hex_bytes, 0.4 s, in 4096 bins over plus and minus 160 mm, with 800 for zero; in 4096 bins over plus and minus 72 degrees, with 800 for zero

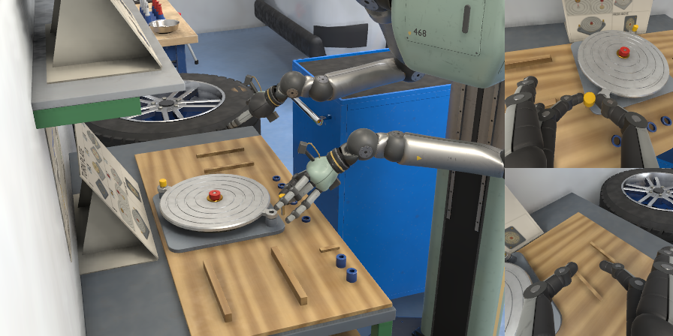R -75 751 1813, -73 60 34, 43 0 90, 33, tips 0 -26 145, 23 101 131, 0 24 146, -23 102 129. L 54 786 1402, -80 60 4, 6 0 100, 14, tips 0 18 144, 23 -82 144, 0 -14 146, -23 -79 145. Base. Camera 916, -2 45 89, 100 4 0

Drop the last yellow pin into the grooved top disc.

7FE7FC8068017FB803BD28008008008008008008008008008008008008C998E9227DB80181FFEC800800800800800800800800800800800800800800800
